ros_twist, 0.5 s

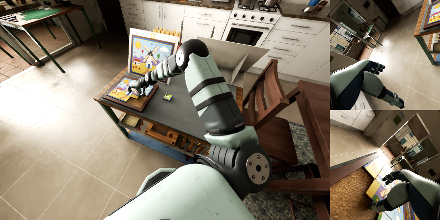R 646 -119 48, 15 12 -98, 79 58 19, 60, tips 14 2 105, 20 75 105, 5 74 105, -8 35 48. L 453 380 261, 0 0 -100, -99 -15 0, 81, tips 13 10 103, 18 -89 104, 3 -89 105, -11 -90 102. Base. Head -30 55. Camera 117 -35 576, 49 -29 -82, -50 -87 0

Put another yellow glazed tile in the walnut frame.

right_twist: {linear: {x: -0.107, y: -0.164, z: 0.047}, angular: {x: 0.00, y: 0.01, z: 0.56}}
right_gripper: {position: 0.062}
right_thumb: {thumb_x: -0.001, thumb_y: 0.002, thumb_z: 0.000}
right_index: {index_x: 0.000, index_y: 0.000, index_z: 0.000}
right_middle: {middle_x: 0.000, middle_y: 0.000, middle_z: 0.000}
right_ring: {ring_x: 0.000, ring_y: -0.001, ring_z: 0.010}
left_twist: {linear: {x: -0.001, y: 0.000, z: 0.000}, angular: {x: 0.00, y: 0.00, z: 0.00}}
left_gripper: {position: 0.081}
left_thumb: {thumb_x: 0.000, thumb_y: 0.000, thumb_z: 0.000}
left_index: {index_x: 0.000, index_y: 0.000, index_z: 0.000}
left_middle: {middle_x: 0.000, middle_y: 0.000, middle_z: 0.000}
left_ring: {ring_x: 0.000, ring_y: 0.000, ring_z: 0.000}
cmd_vel: {linear: {x: 0.000, y: 0.000}, angular: {z: 0.000}}
head: {pan: 0.00, tilt: 0.00}
